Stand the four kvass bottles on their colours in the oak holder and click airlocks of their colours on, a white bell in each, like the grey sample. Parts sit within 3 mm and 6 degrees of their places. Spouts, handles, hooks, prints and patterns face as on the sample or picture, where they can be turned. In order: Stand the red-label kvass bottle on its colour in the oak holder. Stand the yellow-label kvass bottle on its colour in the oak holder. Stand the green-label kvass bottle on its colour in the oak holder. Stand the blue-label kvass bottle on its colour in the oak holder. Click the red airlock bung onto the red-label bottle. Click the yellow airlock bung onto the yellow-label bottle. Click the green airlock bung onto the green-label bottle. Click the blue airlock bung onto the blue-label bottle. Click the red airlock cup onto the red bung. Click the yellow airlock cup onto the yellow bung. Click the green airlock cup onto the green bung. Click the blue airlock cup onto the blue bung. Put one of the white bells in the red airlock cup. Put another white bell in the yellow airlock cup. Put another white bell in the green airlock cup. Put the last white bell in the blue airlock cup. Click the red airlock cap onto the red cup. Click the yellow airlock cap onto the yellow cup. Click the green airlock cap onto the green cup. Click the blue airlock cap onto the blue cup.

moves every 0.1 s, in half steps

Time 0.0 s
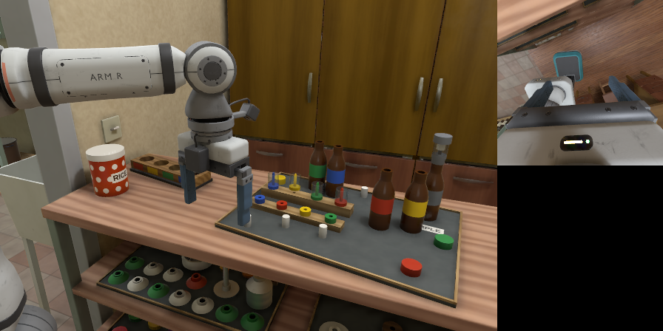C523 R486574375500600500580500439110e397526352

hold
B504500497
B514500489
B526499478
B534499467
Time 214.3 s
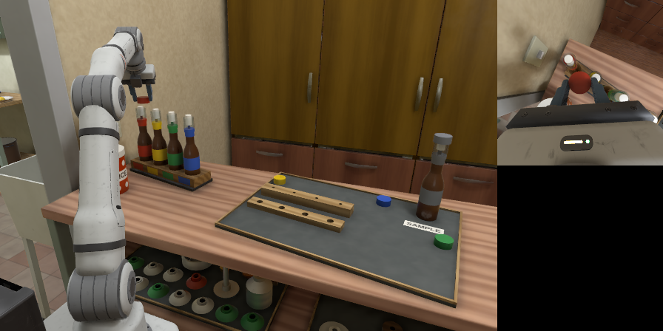C523 R406561554494587549599500512042e420537435

R455498586500492500500
R465514568
R476528548
R488530523
R497522505
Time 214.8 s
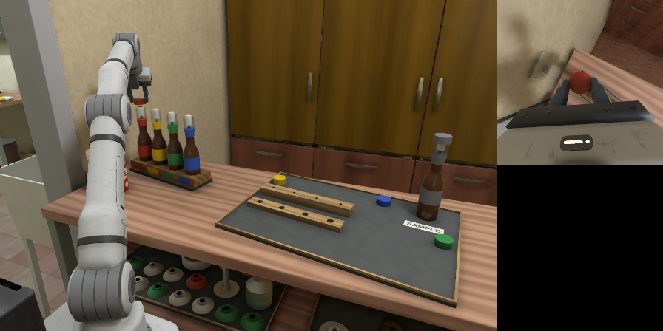C523 R399565567492587548599500515042e415551454

R502512499
hold
R500502500
hold
hold
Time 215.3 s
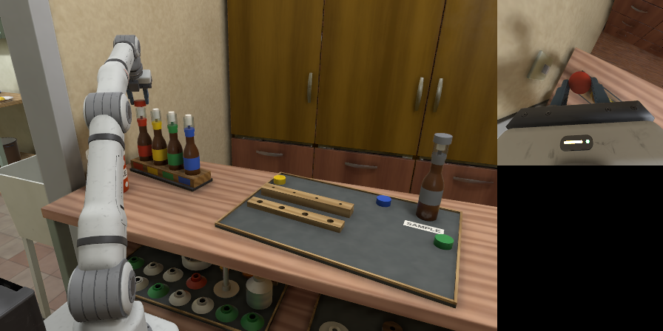C523 R399567567492587549599500515042e416550453

R499502496
R500510494
R500516494
R501522497
R499530503
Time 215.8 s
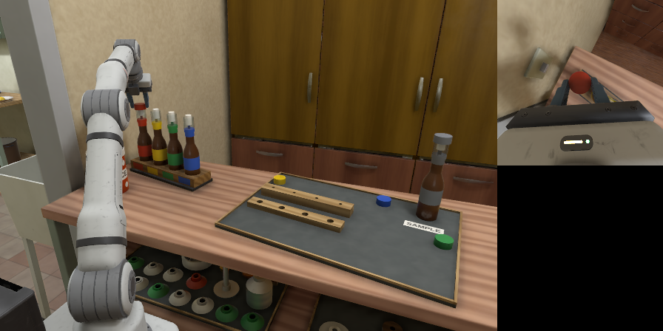C523 R399571566492587549599500515042e416548450

R499536504
R499542504
R498550507
R499552509
hold
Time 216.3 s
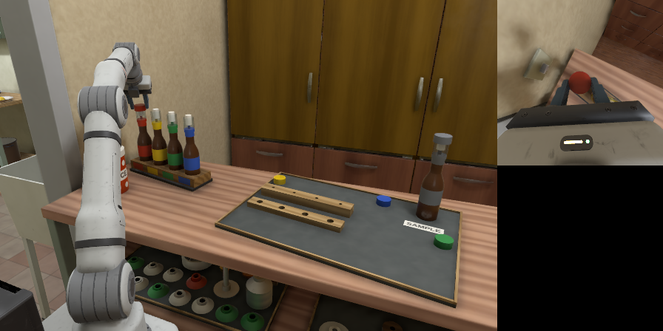C523 R399571566492585553599500515042e416545447

hold
hold
hold
hold
hold
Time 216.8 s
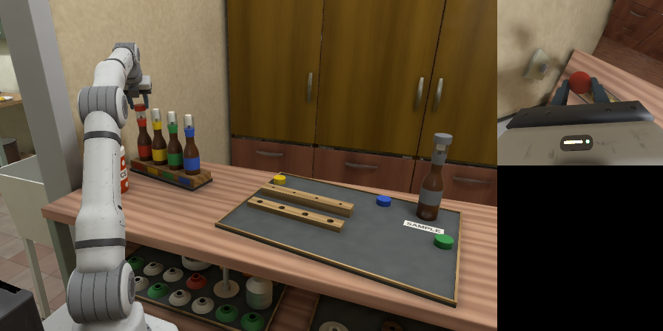C523 R399571565492584553599500515042e416545447

R501530508
R500514506
R500504506
R500498500
hold
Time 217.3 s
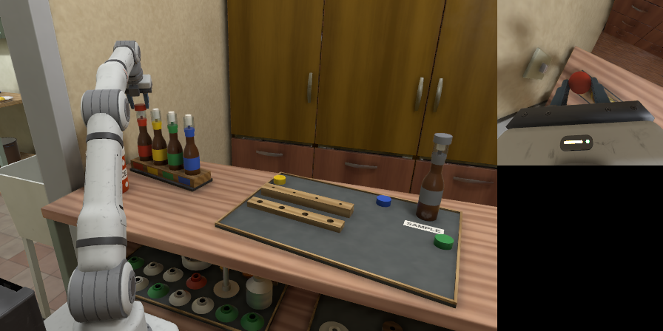C523 R399571566492587549599500515042e416547450

hold
hold
hold
R499498498500500500520
hold
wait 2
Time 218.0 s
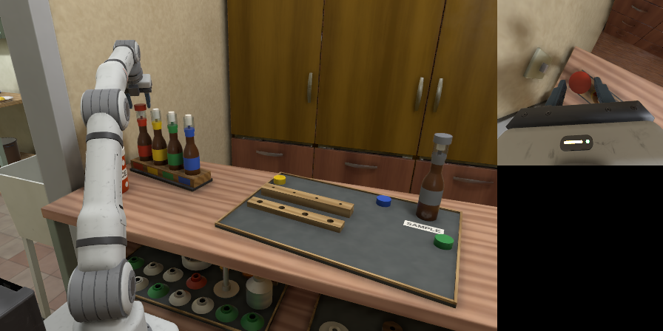C523 R399570566493587549599500515059e416547450

hold
hold
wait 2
R500480500
R504460501
R523448501
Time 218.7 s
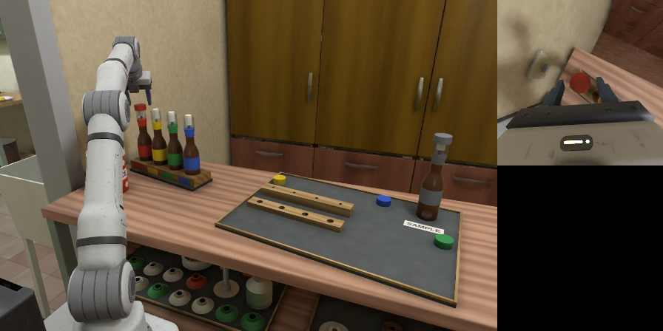C523 R399567566492587549599500515062e416549452

R549452503
R580476506498506501500
R599506508496512501500
R607530505496514499500
R607538499496516499500
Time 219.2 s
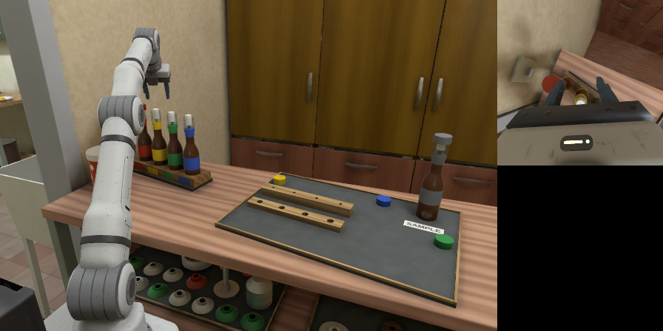C523 R419563568495588548600501509062e423552456

R606542489496516499500
R604542485497516499500
R603544479497516499500
R601542475496516499500
R600544471496516499500
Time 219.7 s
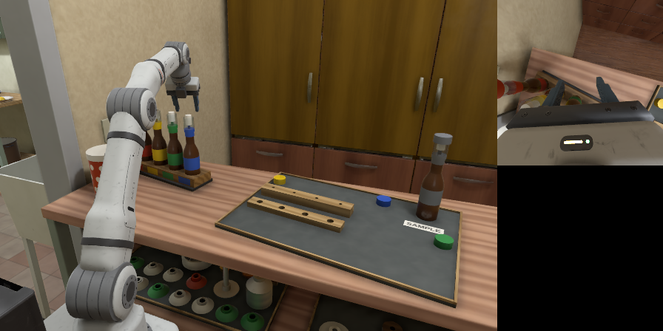C523 R443574564501589545600501496062e433546448

R599544470496516499500
R598544464496516499500
R597542462496516499500
R596544460496516501500
R596544460496516501500
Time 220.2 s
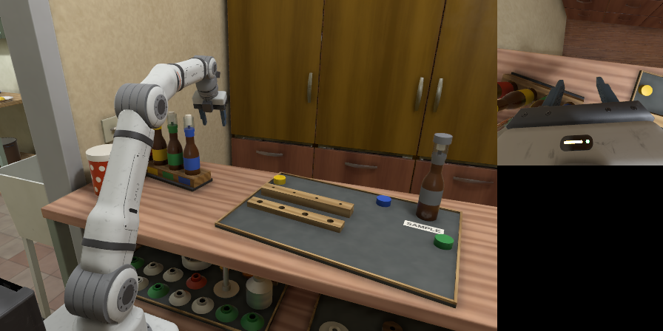C523 R469585555507591541598500482062e441543442

R595544456496516499500
R595544456496516499500
R595542456496516501500
R595544456496516501500
R595544456496516501500
